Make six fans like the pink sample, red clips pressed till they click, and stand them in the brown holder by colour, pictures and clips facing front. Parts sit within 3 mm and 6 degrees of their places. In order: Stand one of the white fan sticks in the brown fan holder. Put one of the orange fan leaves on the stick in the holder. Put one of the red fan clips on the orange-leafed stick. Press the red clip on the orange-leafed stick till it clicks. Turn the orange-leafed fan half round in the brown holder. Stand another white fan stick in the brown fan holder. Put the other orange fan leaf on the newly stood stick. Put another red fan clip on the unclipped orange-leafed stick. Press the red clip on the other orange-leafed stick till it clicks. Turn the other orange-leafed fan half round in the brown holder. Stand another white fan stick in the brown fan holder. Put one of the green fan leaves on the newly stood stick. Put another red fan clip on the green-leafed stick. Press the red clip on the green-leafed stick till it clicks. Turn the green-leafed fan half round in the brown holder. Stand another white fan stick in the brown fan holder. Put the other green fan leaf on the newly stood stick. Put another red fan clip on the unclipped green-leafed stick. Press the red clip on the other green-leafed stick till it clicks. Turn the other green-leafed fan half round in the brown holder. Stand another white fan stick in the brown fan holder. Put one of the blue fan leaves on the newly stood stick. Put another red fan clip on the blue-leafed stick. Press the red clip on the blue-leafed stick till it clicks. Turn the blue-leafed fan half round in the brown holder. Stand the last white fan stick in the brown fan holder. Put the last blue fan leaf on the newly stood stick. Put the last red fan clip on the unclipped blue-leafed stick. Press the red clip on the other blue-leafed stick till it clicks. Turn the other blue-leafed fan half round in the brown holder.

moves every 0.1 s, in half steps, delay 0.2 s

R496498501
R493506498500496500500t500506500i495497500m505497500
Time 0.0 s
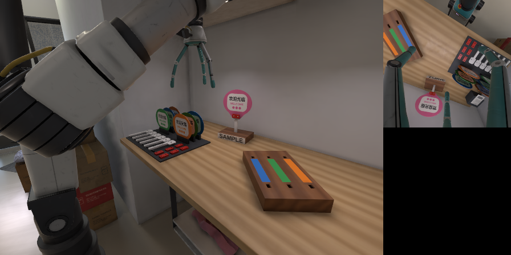C518 R503516430500600500440500580175t500404700i583548700m417548700e516458341

R487518494500488500500t500512500i490494500m510494500
R478538484501474502500t500512500i490494500m510494500
R467560477499460503500t500511500i491495500m509495500
R456582468499444504500t500511500i490495500m510495500e538546481
R448600463500432506500t500511500i490495500m510495500e542554480
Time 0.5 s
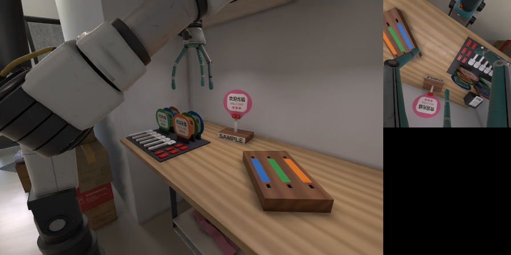C518 R502519429500600500436500577157t500415700i574542700m426542700e517460340

R442612458498424507500t500511500i491495500m509495500
R439618455499420509500t500511500i491494500m509494500
R439616457498420507500t500511500i491494500m509494500
R442612458500424506500t500511500i490494500m510494500e537572496
